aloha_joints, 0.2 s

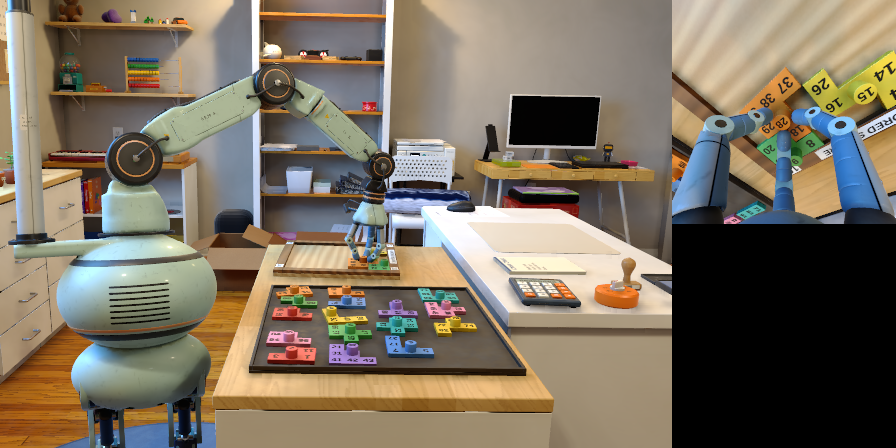R joints 85 56 74 15 56 -2, 18 -589 760, 2 11 -99, -3 -99 -11, 24, tips 0 -23 146, 17 9 146, -16 9 146. Torso joints 190. Base. Camera -1521 -6 1197, 93 -30 -21, -30 -95 2
[1.481, 0.977, 1.294, 0.254, 0.984, -0.039, 0.17, 0.000, -0.023, 0.146, 0.017, 0.009, 0.146, -0.016, 0.009, 0.146, 0.190, 0.000, 0.000, 0.000]

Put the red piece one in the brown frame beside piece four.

[1.493, 0.935, 1.316, 0.247, 1.001, -0.037, 0.23, 0.000, -0.025, 0.146, 0.021, 0.012, 0.146, -0.022, 0.013, 0.146, 0.191, 0.000, 0.000, 0.000]
